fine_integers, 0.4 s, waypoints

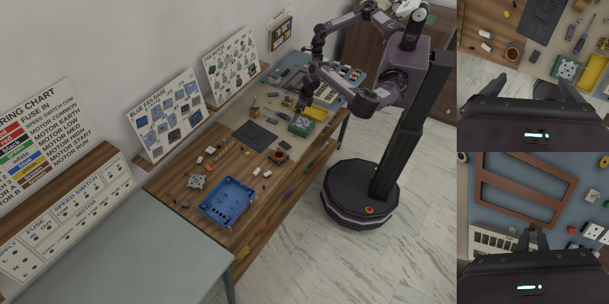R 513 -339 99, 1 0 -100, 19 -98 0, 15. L 462 311 283, 20 0 -98, 0 -100 0, 110. Base. Camera 232 1566 1440, 30 -58 -76, -92 -39 -6
51308,-33945,9858,31236,2949,98,1497,46227,31095,28349,-31246,14,-3215,11000,0,0,0

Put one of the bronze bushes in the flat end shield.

49368,-27407,11751,30906,5435,54,0,46189,31134,28324,-31252,10,-3220,11000,3,5,-4
